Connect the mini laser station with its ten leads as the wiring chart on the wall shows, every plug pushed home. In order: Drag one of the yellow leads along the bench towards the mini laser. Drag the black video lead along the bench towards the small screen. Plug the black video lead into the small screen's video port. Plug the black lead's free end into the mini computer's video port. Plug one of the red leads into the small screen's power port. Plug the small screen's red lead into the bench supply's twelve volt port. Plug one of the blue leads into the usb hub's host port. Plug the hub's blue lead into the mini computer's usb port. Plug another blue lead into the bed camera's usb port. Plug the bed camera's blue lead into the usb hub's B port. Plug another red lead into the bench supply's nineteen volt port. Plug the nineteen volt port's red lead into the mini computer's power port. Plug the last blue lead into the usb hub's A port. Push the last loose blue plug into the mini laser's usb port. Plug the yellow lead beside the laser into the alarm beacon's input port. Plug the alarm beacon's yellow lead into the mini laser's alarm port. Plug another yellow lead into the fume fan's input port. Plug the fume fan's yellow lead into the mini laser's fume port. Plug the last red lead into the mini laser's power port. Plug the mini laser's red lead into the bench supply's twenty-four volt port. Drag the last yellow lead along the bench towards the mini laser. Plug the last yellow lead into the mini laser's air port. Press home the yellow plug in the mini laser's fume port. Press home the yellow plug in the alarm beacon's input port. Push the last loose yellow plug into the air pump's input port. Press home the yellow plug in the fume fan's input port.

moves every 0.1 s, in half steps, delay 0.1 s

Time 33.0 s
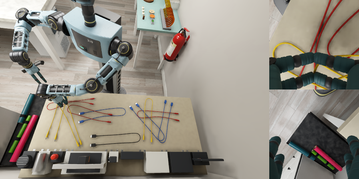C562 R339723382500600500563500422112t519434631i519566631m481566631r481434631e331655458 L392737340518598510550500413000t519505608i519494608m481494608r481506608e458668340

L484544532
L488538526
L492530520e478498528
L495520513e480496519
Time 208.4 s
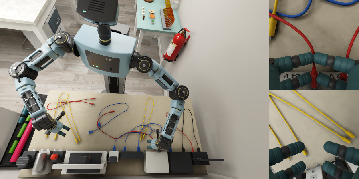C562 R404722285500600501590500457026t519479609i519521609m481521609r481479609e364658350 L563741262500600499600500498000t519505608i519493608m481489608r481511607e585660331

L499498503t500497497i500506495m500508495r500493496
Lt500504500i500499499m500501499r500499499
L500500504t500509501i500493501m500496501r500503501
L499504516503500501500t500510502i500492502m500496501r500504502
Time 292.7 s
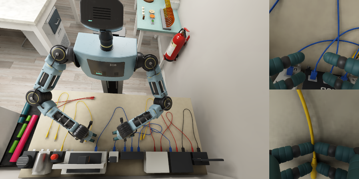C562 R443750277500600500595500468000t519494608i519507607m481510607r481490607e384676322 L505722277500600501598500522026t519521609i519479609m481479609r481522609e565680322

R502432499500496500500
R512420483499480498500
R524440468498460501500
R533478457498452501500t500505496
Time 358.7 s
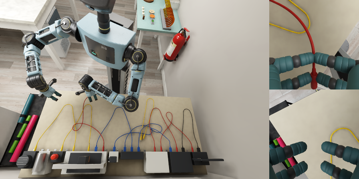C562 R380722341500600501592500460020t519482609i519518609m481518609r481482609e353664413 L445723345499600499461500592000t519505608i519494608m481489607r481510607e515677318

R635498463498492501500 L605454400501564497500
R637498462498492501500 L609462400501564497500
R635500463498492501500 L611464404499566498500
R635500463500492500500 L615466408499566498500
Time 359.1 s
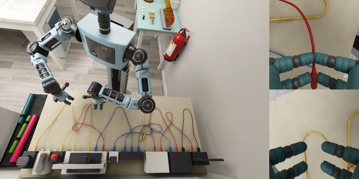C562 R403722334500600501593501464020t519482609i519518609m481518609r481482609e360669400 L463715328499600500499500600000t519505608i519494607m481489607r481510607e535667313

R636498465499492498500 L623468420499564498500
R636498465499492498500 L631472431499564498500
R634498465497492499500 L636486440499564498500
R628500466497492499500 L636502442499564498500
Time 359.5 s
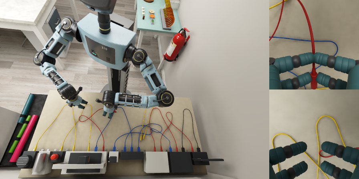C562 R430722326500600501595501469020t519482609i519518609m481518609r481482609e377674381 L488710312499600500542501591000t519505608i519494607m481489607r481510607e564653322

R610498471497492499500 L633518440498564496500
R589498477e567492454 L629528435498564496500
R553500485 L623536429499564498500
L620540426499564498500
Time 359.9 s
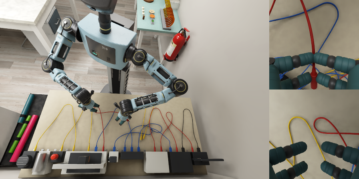C562 R446722322499600501596501472020t519482609i519518609m481518609r481482609e388674374 L508713303500600499570500572000t519505608i519494607m481489608r481510607e576645332

L618542422499564498500
R499498503 L618544422497564499500
L618544422497564499500
L615546421497564499500
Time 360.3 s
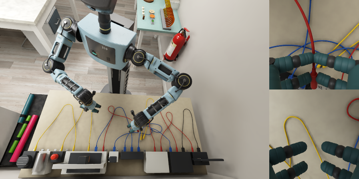C562 R447722321500600500596500473020t519482609i519518609m481518609r481482609e390673372 L529721289500600500592501540000t519505608i519494607m481489608r481510607e581641339

L607548423497560499500
L591554427497556499500
L568560434496538497500
L544566440496522497500
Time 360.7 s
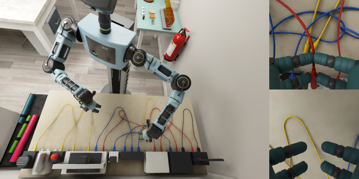C562 R447722321500600500596500473020t519482609i519518609m481518609r481482609e390673372 L548730275499600500600501506000t519505608i519494607m481489608r481510607e580642338

L522560454
L506550466e468532467
L497530481
hold
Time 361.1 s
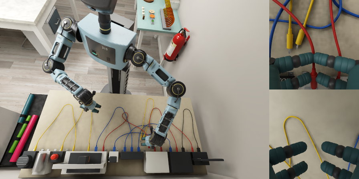C562 R447722321500600500596500473020t519482609i519518609m481518609r481482609e390673372 L553741267499600499600500499000t519505608i519494607m481489608r481510607e575649332

hold
hold
hold
hold
hold
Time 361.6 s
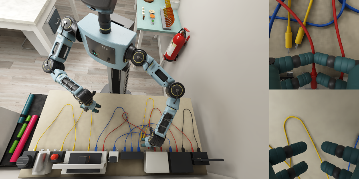C562 R447722321500600500596500473020t519482609i519518609m481518609r481482609e390673372 L552742266500600498600500500000t519505608i519494607m481489608r481510607e574650331

L495498503
R497500504 L495496503
hold
L497496504
hold
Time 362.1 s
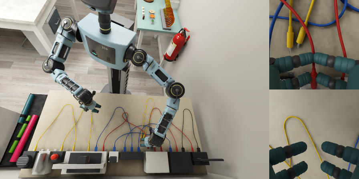C562 R447723321500600500596500473020t519482609i519518609m481518609r481482609e390673372 L552742266500600498600500500000t519505608i519494607m481489608r481510607e574650331

hold
hold
L499496498503500501500
L497496495503502501500
L498496492503502501500
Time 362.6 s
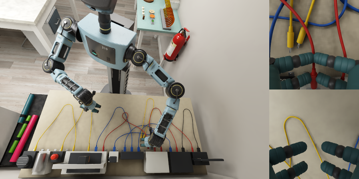C562 R447723321500600500596500473020t519482609i519518609m481518609r481482609e390673372 L551741266500600499600500499000t519505608i519494607m481489608r481510607e574650331

L498496492
L498498492
R499498503 L498498492
L500498491
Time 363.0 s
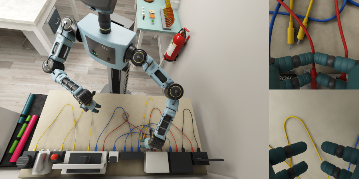C562 R447723321500600500596500473020t519482609i519518609m481518609r481482609e390673372 L551741264499600500600501499000t519505608i519494607m481489608r481510607e572651329

L499498489
hold
hold
L499498494
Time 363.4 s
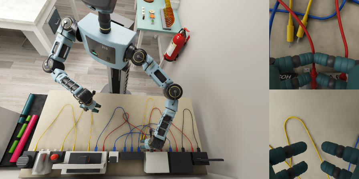C562 R447722322500600500596500473020t519482609i519518609m481518609r481482609e390673372 L551741263499600500600501499000t519505608i519494607m481489608r481510607e571652329

hold
hold
L500498500t500494496i500509494m500510494r500491494
L499498503t500499498i500503497m500505497r500495497
Lt500506500i500495500m500499500r500501500
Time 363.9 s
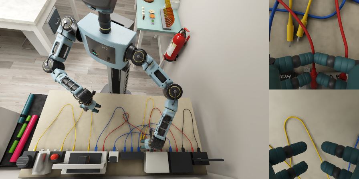C562 R447722322500600500596500473020t519482609i519518609m481518609r481482609e390673372 L551741263499600500600501499000t519505608i519494607m481489608r481510607e571652329

L500500504t500510501i500491501m500496501r500504501
L498504514t500510501i500491501m500496501r500505501
L498508523501498497500t500506501m500496501r500504501
L498508523t500502501i500498501m500498501r500502501
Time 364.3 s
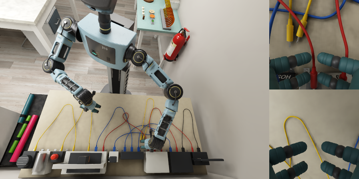C562 R447723321500600500596500472020t519482609i519518609m481518609r481482609e390673372 L551742263499600500600501499011t519514608i519487608m481486609r481514608e572652329

hold
Lt500499500m500501500
Lm500501500
Lr500499500
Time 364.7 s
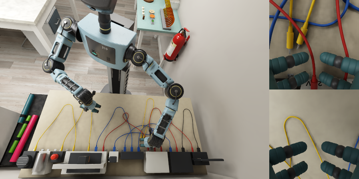C562 R447723321500600500596500473020t519482609i519518609m481518609r481482609e390673372 L551743266501600500600499500014t519515609i519485609m481485609r481516609e573651330

Lt500495500i500505500m500505500r500495500
Lm500505500
Lt500495500i500505500m500505500r500495500
Lt500495500i500505500m500505500r500495500
Lt500495500i500505500m500505500r500495500
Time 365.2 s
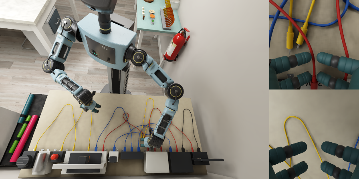C562 R447723321500600500596500473020t519482609i519518609m481518609r481482609e390673372 L551743266501600500600499500006t519511609i519489609m481489609r481511609e573651330

Lt500495500i500505500m500500499r500500499
Lt500495500i500506500r500501499
Lt500498498i500504497m500504497r500496497
Lt500494494i500509492m500510493r500490493
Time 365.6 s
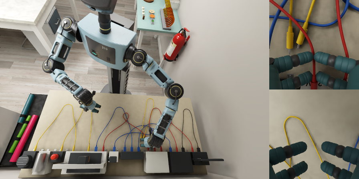C562 R447723321500600500596500473020t519482609i519518609m481518609r481482609e390673372 L551743266501600500600499500000t519507611i519491611m481490610r481511610e573651330

Lt500493493i500512490m500513492r500487492
L499496503t500494495i500509493m500510494r500490494
L499494503i500509493
L500492500t500494495
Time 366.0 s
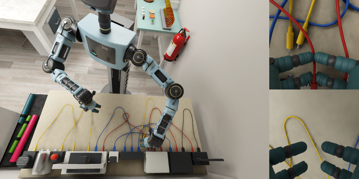C562 R447723321500600500596500473020t519482609i519518609m481518609r481482609e390673372 L551743266501600500600499500000t519507610i519492610m481492609r481509609e573651330

L499492498i500510493r500490493
L498494492t500493494i500511491m500511492r500489492
L498496487t500492494i500512491m500512491r500488491
L498498483t500491493i500513489m500513490r500487490
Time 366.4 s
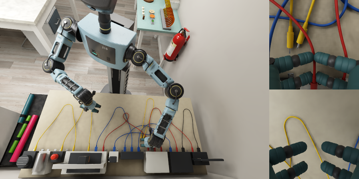C562 R447722322500600500596500473020t519482609i519518609m481518609r481482609e390673372 L551742266501600501600499500000t519507609i519492609m481492609r481508609e572651330

L499498480t500491492i500514488m500514488r500486488
L499498476
L498498477t500491493
hold
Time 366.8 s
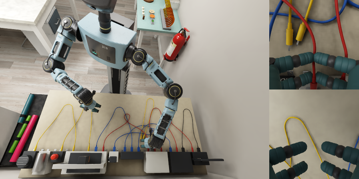C562 R447722322500600500596500473020t519482609i519518609m481518609r481482609e390673372 L551742264501600501600499499000t519506608i519493609m481492609r481508609e571652329

L500500500500500500500
L500498500
L499498498
Lr500486489
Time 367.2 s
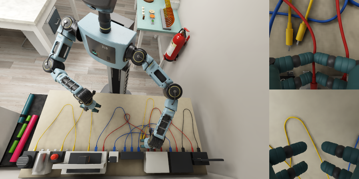C562 R447722321500600500596500472020t519482609i519518609m481518609r481482609e390673372 L551743264501600500600499499000t519506608i519493609m481492609r481508609e571652329

hold
hold
L498494501m500514489r500487490
L498494505t500496496i500508493m500509492r500492493
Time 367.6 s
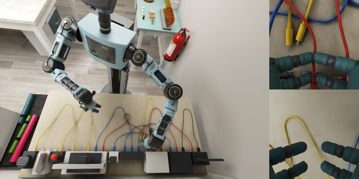C562 R447722322500600500596500472020t519482609i519518609m481518609r481482609e390673372 L551743264501600501600499499000t519506608i519493609m481492609r481508608e571652329

L498494505498500501500t500505499i500497498m500498497r500502498
L498490505t500512501i500489500m500490500r500510500
L497462508t500512501i500488501m500489500r500511500
L497434512500498500500t500510502i500489502m500489501r500510501
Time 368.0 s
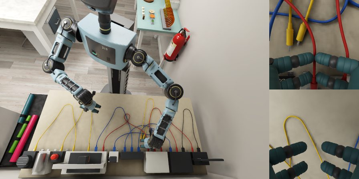C562 R447723321500600500596500472020t519482609i519518609m481518609r481482609e390673372 L551742264501600500600499499004t519511608i519490608m481489608r481511608e572651330

L484418517500488500500t500504501i500495501m500495501r500505501
L463422520501474502500t500501500m500499500r500501500
L431438523501454502500t500499500
L406460526501436502500r500499500
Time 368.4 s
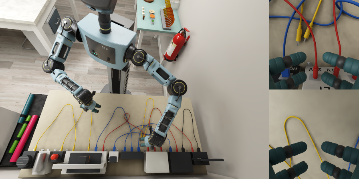C562 R447723321500600500596500472020t519482609i519518609m481518609r481482609e390673372 L548728267500600499600500509023t519520609i519481609m481481609r481519609e576646333

L386476527501424502500
L380486528501420502500
L391492527501428502500
L409494522501440502500
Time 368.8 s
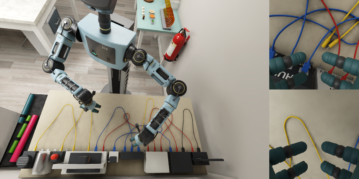C562 R447723321500600500596500473020t519482609i519518609m481518609r481482609e390673372 L531725271500600500589500546022t519519609i519481609m481481609r481519609e574647331

L441496516501462502500
hold
L491498504500494500500
hold
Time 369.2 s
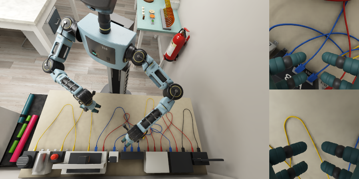C562 R447723321500600500596500473020t519482609i519518609m481518609r481482609e390673372 L519724273500600500573500569022t519519609i519481609m481481609r481519609e570650327

hold
hold
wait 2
L502498504
hold
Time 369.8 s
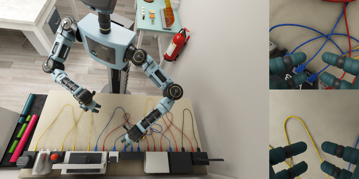C562 R447723321500600500596500473020t519482609i519518609m481518609r481482609e390673372 L519724273500600500572500569022t519519609i519481609m481481609r481519609e570650327

hold
L500500504
hold
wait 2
B499499503
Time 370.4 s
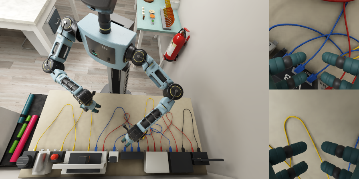C562 R447723321500600500596500473020t519482609i519518609m481518609r481482609e390673372 L519724273500600500572500569022t519519609i519481609m481481609r481519609e570650327

B495495512
B490490524
B485485537
B481481548
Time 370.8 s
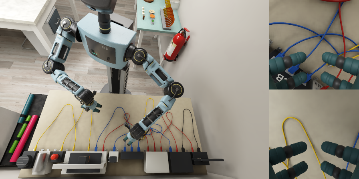C562 R450723322500600500597500476020t519482609i519518609m481518609r481482609e390673372 L523725277500600500570500572022t519519609i519481609m481481609r481519609e573650334

B478477558
B475474566
L498498501 B473471572
B472469575
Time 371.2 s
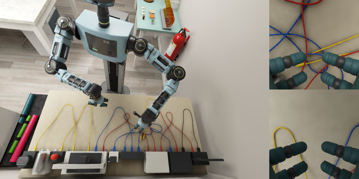C562 R461723332500600500600500493020t519482609i519518609m481518609r481482609e394673371 L541724300500600500557500582022t519519609i519481609m481481609r481519609e580650363

B471468576
B472469575
B473471571
B475474566
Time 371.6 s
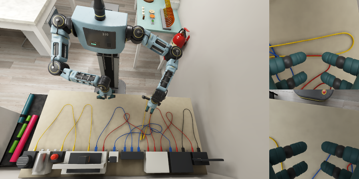C562 R472722348500600500599500515020t519482609i519518609m481518609r481482609e399673370 L558724334500600500537501593022t519519609i519481609m481481609r481519609e582650404

B478477558
B481480549
B485485538
B490490525
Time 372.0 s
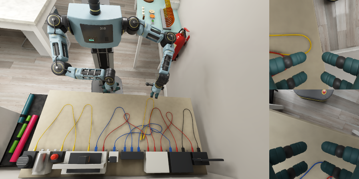C562 R479722361500600500595500533020t519482609i519518609m481518609r481482609e403673370 L565724363500600499520501598022t519519609i519481609m481481609r481519609e577650436

B495495512
hold
hold
hold
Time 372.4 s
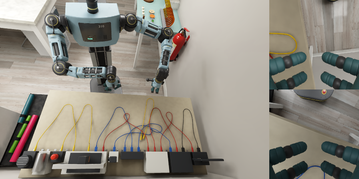C562 R480723365500600500593500537020t519482609i519518609m481518609r481482609e404673370 L567724371500600500515500599022t519519609i519481609m481481609r481519609e574650445

hold
hold
hold
hold
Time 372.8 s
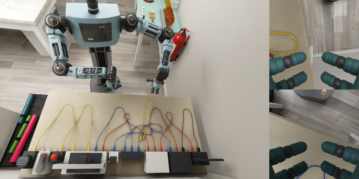C562 R480722365500600500593500537020t519482609i519518609m481518609r481482609e404673370 L567724371500600500515500599022t519519609i519481609m481481609r481519609e574650445

hold
L497504475t500499500i500501500m500501500r500499500
L495510449t500497498i500505498m500505498r500495498
L492516428t500498500i500503500m500503500r500498500
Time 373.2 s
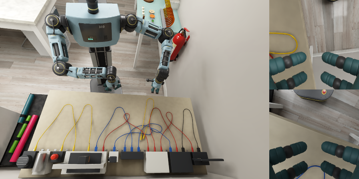C562 R480723365500600500593500537020t519482609i519518609m481518609r481482609e404673370 L567724370500600500515500599021t519518609i519481609m481481609r481518609e574651444

L491516427t500496498i500505497m500505497r500495497
L493510450499498498500t500500501i500501500m500500501r500500501
Li500499501
L497498495499500498500t500501501
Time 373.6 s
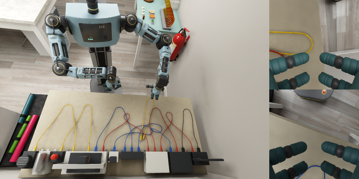C562 R480723365500600500593500537020t519482609i519518609m481518609r481482609e404673370 L566727358499600501515500599014t519515608i519485607m481485607r481514607e571656433

Li500499501
hold
L496504502501500502500
L486526503502500513500
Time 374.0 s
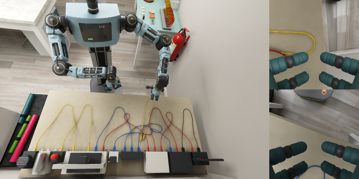C562 R480722365500600500593500537020t519482609i519518609m481518609r481482609e404673370 L566727357500600500515500599016t519516609i519484609m481484609r481516609e570656432

L474552506502500523500
L468576507503500530500
L471588505502498528500
L480584505503498519500
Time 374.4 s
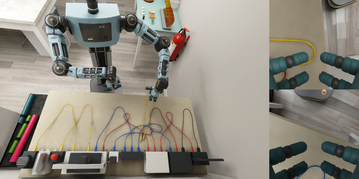C562 R480723365500600500593500537020t519482609i519518609m481518609r481482609e404673370 L562737358486599503515500599016t519516609i519484609m481484609r481516609e567661429

L489570505500500509500
L495544504
hold
hold
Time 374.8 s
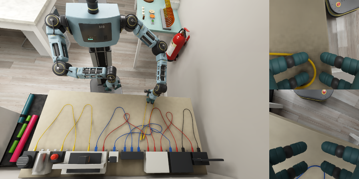C562 R480723365500600500593500537020t519482609i519518609m481518609r481482609e404673370 L560748358480598503514500599016t519516609i519484609m481484609r481516609e565665427

hold
Lr500501501
Lt500495500i500505500m500504501r500496501
hold
Lt500495500i500505500m500504501r500496501
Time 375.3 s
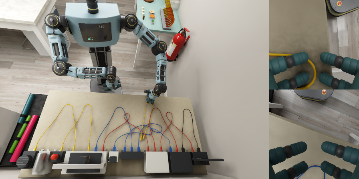C562 R480723365500600500593500537020t519482609i519518609m481518609r481482609e404673370 L560748358481598502515500599015t519515609i519485609m481485608r481515608e565666428

Lt500495500i500505500m500504501r500496501
Lt500495500i500505500m500504501r500496501
Lt500495500i500505500m500504501r500496501
Lt500496500i500505500m500504501r500496501
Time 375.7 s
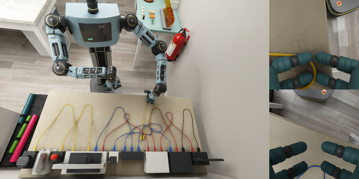C562 R480723365500600500593500537020t519482609i519518609m481518609r481482609e404673370 L560748358481598502515500599002t519509609i519491609m481490608r481509608e565666428

Lt500495500i500505500m500504501r500496501
Lt500495500i500505500m500504501r500496501
L496502502t500494499i500506499m500504501r500496501
Li500507498m500505500r500495500
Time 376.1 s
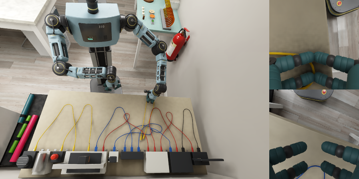C562 R480722365500600500593500537020t519482609i519518609m481518609r481482609e404673370 L560748358481598502515501599000t519505611i519493611m481493609r481506609e565666428

Lm500505500
Lm500506499r500494499
Lt500496496i500505495m500502498r500497498
Lt500493494i500509492m500506495r500493495
Lt500490491i500514488m500511491r500489491
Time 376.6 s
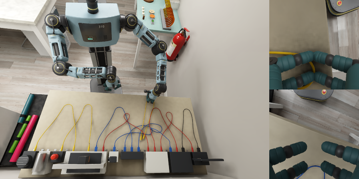C562 R480722365500600500593500537020t519482609i519518609m481518609r481482609e404673370 L560748358481598502514501599000t519505612i519493613m481494610r481506610e565665428

Lt500489490i500516486m500513489r500487489
R493498499 L497502504
R464498495 L497496504
R430500490 L497490504503500501500m500513490
